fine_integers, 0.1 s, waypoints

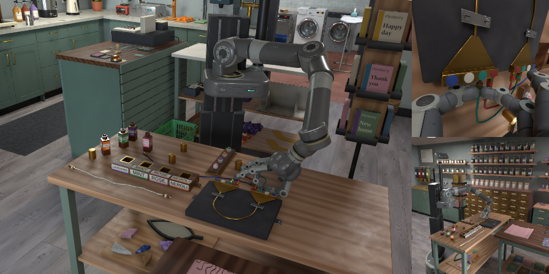R 598 86 33, -22 -48 -85, -35 -78 53, 2, tips 0 -15 158, 30 95 177, 0 10 160, -30 94 176. Base. Camera 1697 -200 746, -90 6 -42, 5 100 5
59848,8616,3287,25383,-5480,-1581,171,0,-1494,15795,3034,9474,17652,0,1007,16027,-3034,9420,17592,0,0,0

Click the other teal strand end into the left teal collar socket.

60585,8325,3330,25326,-5343,-1542,0,0,15,14759,3034,9439,17668,0,-1508,14212,-3034,9428,17585,78,0,1
